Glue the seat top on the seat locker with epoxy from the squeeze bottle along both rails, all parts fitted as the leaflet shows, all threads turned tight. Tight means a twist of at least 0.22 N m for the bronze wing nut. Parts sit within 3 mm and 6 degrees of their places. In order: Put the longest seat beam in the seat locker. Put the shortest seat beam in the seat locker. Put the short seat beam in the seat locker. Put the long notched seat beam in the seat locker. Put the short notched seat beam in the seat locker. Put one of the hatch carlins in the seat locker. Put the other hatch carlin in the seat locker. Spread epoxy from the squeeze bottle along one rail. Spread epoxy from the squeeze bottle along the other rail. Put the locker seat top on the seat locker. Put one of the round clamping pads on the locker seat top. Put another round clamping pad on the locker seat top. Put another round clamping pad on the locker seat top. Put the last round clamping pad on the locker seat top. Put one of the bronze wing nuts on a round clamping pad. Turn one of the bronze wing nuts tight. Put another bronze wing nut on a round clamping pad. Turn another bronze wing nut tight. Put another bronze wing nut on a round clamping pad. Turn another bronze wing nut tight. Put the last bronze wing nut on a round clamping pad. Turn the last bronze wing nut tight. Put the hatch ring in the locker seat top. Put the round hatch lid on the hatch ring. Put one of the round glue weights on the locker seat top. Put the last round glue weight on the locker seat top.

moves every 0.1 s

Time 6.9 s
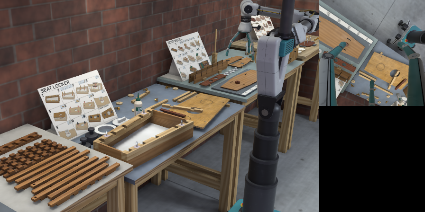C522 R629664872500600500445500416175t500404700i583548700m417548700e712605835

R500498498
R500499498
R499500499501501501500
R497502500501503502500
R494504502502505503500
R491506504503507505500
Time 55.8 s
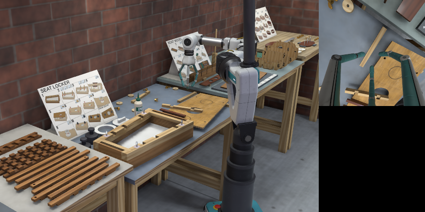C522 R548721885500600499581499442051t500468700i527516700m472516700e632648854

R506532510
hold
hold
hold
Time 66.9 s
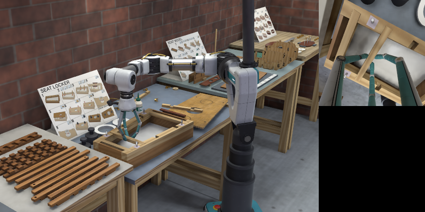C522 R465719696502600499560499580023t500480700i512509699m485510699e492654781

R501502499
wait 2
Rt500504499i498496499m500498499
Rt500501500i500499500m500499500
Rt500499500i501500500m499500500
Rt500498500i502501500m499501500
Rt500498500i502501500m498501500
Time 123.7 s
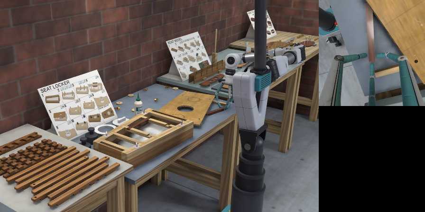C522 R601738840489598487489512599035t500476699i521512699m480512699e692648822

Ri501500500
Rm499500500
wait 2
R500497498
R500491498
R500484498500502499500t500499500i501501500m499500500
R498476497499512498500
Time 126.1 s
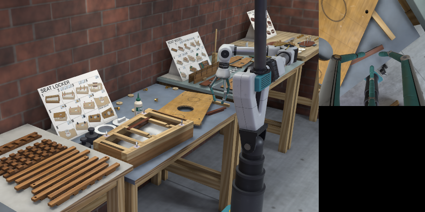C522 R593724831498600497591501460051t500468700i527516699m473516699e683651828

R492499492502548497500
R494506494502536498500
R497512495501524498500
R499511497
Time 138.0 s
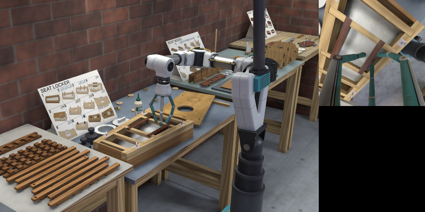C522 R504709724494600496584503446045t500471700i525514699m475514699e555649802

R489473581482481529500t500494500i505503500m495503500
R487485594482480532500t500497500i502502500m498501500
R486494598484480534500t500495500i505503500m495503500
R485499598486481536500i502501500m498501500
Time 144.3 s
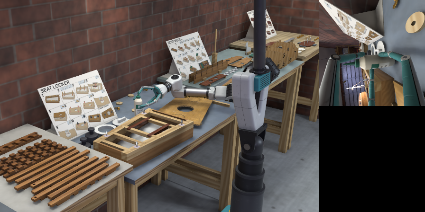C522 R471718804425526439549584475054t500468698i526516698m468518699e612707820

R502449496494501495500
R504445492487503489500
R507450487476506478500m513490497
R510457481466509469500
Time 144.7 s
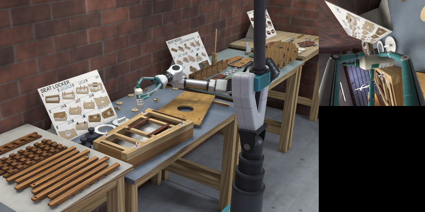C522 R473703801426527438558572461054t500468698i527516698m468518699e612700825

R513469476459511461500
R515478472455512457500
R517486470454513455500
R518490468454513454500
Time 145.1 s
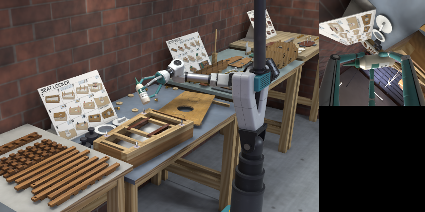C522 R477697793430530435571516432054t500468698i527516698m468518699e615693830

R518494467455514453500
R518496466455514452500i494500499m513490497
R518497465456515451500
R519498465457515450500
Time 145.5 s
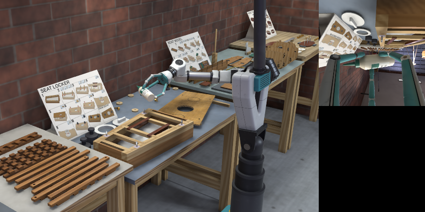C522 R483696783436532431551450430054t500468698i527515698m469518699e618687833

R519499466458515449500
R519500466459515449500
R518502468462515451500
R516504470465514455500
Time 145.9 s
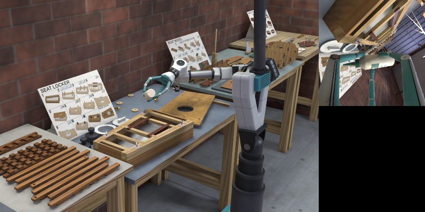C522 R489697773442534426503410456054t500467698i527515698m468518699e620681836

R512510477474511465500i494502499
R508514484483507477500
R505512491491503487500
R502507495
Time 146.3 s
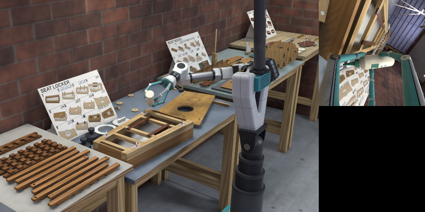C522 R492701768445535424476406475054t500467698i527516698m468517699e621680836

hold
hold
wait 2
R500504498501500503500
R500509497502500504500
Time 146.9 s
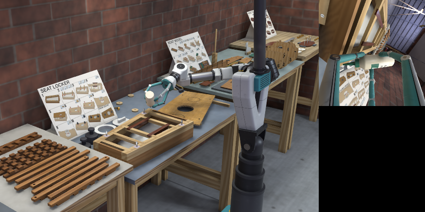C522 R492701768445535424475406476054t500467698i527516698m468517699e620680836

R500510497502500504500i495501499m513492497
R500508497
R499504493
R497501488
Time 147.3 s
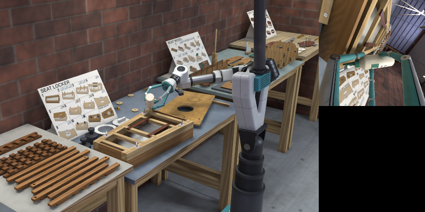C522 R492704767444534424478406474054t500467698i527516698m468517699e621682835

R496500484
R495499482
R495499481
R494498480
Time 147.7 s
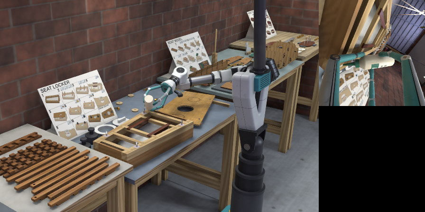C522 R490705763444534424478406474054t500468698i527516698m468518699e619683835

R493498481
R493498482
R495495483
R498492482
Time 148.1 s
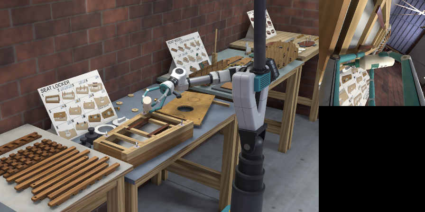C522 R488705757444534424478406474054t500467698i527516698m468518699e615683834

R498491481
R496493480
R492496482
R488499485
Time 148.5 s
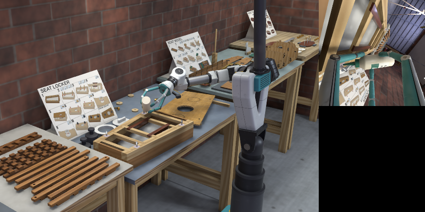C522 R487703752444534424478406474054t500467698i527516698m468518699e613682834

R484503490
R482506494
R484505494
R487503492
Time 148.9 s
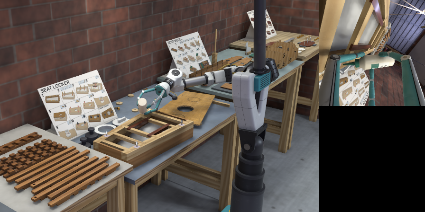C522 R482705750444534424478406474054t500467698i527516698m468518699e607683832

R490500487
R489499482
R488499478
R487499476
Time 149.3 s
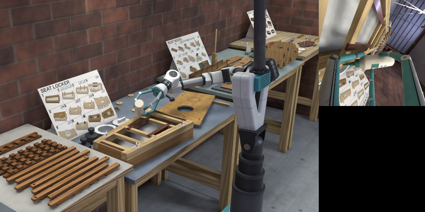C522 R478705746444534424478406474054t500468698i527516698m468518699e603683830

R487498476
R487498477
R487498476t499505499m514491496
R487499476
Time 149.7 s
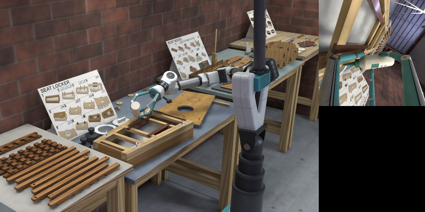C522 R474705739444534424478406474054t500467698i527516698m468517699e597683828

R487499476
R487499476
R487498476
R487498476t499506499m513492497
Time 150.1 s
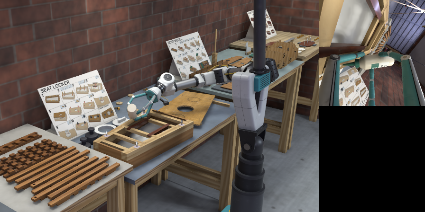C522 R470705732444534424478406474054t500467698i527515698m469517699e591683826

R487498476
R487498476
R487498476
R487499476
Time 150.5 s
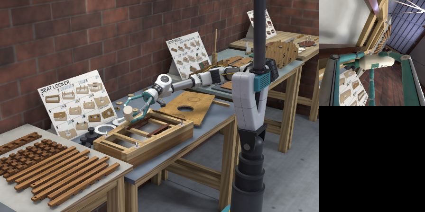C522 R466705725444534424478406474054t500467698i527515698m469517699e585682822

R487499477
R487499477
R487498476
R487498476
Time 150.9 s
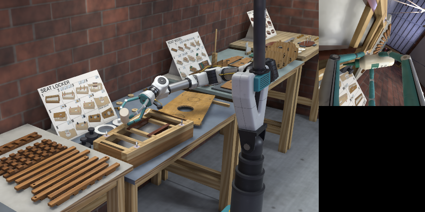C522 R462705718444534424478406474054t500467698i527515698m469517699e579681819

R487499476
R487499476
R487499476
R487498477
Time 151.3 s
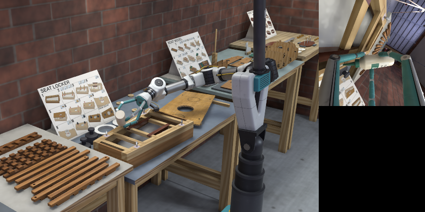C522 R458705711444534424478406474054t500467698i527515698m469517699e573680814

R487498476
R487498476
R488499476
R488499476
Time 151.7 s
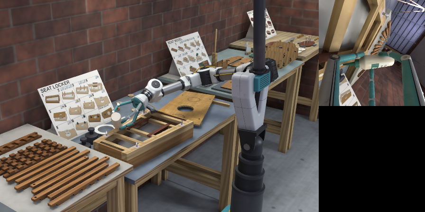C522 R454705704444534424478406474054t500467698i527515698m469517699e568679809

R487499477
R487498476
R489498475
R491498474
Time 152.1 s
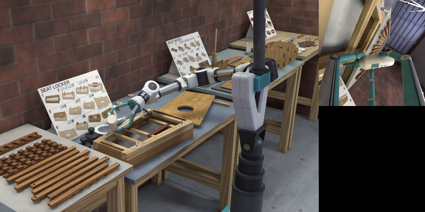C522 R450705697444534424478406474054t500467698i527515698m469517699e563679804

R493499475
R493499477
R493499480
R493498482
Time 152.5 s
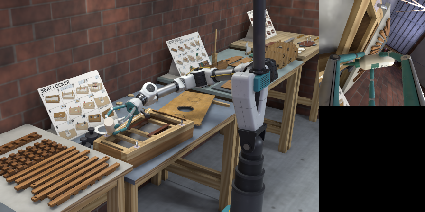C522 R447705690444534424478406474054t500467698i527515698m469517699e558678800

R496495482
R498492482
R498492481
R496494481
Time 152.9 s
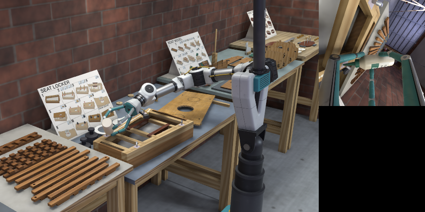C522 R446703685444534424478406474054t500467698i527515698m469517699e556676796

R492497483
R489499485
R485503490
R482505494
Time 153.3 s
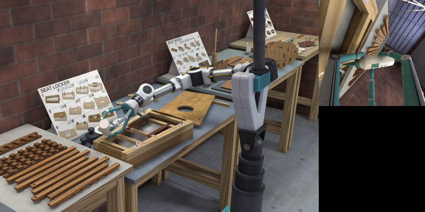C522 R443703680444534424478406474054t500467698i527515698m469517699e553675792

R484505494
R488503492
R490501487
R490499484
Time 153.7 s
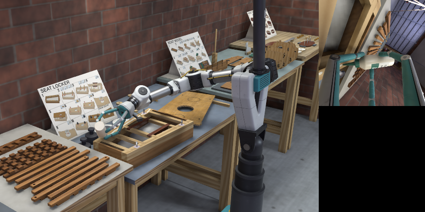C522 R438705679444534424478406474054t500467698i527515698m469517699e551678787

R490499481
R489499480
R489499479
R489498480
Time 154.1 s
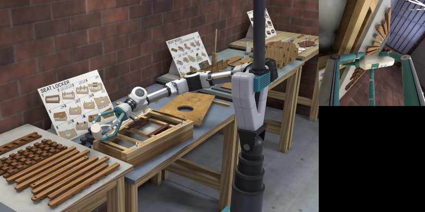C522 R435705673444534424478406474054t500467698i527515698m469517699e548678780

R492494485
R496490491
R500484496500501500500
R504481496498502497500t499506499i495502500m513491497
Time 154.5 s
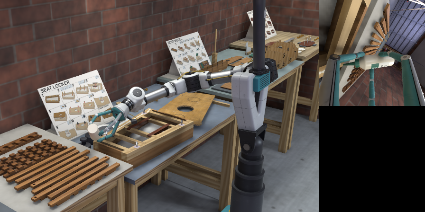C522 R433703669444534425478406474054t500467698i527515698m469517699e546676777

R512482490492505489500
R520485484486508482500
R519491486487508483500
R513495491
